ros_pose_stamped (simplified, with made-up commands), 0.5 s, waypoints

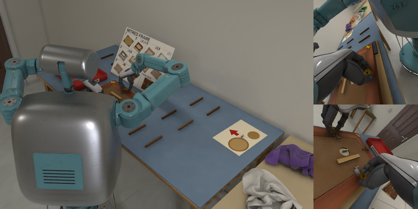R 585 -167 52, 0 0 -100, 37 93 0, 18, tips 15 30 124, 24 63 126, 7 62 125. L 439 -25 51, 0 0 -100, 37 93 0, 17, tips 16 -29 124, 23 -60 125, 6 -62 125. Base. Camera -851 -381 973, 81 3 -58, 3 -100 0
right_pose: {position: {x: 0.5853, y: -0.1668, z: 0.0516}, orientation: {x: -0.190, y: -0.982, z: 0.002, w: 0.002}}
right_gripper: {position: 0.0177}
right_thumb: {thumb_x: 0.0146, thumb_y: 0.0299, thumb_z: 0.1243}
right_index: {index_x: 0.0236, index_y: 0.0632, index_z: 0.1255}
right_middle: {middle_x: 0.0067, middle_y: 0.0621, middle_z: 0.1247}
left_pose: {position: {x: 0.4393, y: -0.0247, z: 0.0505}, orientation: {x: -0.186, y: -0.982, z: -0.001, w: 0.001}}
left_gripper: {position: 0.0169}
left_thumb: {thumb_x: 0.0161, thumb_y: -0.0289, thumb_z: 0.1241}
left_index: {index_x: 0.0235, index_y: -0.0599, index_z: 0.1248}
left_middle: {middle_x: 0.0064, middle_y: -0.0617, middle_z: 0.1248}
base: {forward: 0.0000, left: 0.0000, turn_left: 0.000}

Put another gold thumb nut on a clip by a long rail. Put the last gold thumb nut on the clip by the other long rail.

right_pose: {position: {x: 0.5838, y: -0.1696, z: 0.0507}, orientation: {x: -0.522, y: -0.853, z: 0.002, w: 0.000}}
right_gripper: {position: 0.0028}
right_thumb: {thumb_x: 0.0153, thumb_y: 0.0395, thumb_z: 0.1221}
right_index: {index_x: 0.0225, index_y: 0.0575, index_z: 0.1240}
right_middle: {middle_x: 0.0063, middle_y: 0.0564, middle_z: 0.1225}
left_pose: {position: {x: 0.4407, y: -0.0234, z: 0.0505}, orientation: {x: -0.523, y: -0.852, z: 0.004, w: 0.003}}
left_gripper: {position: 0.0017}
left_thumb: {thumb_x: 0.0158, thumb_y: -0.0399, thumb_z: 0.1211}
left_index: {index_x: 0.0234, index_y: -0.0570, index_z: 0.1243}
left_middle: {middle_x: 0.0064, middle_y: -0.0558, middle_z: 0.1219}
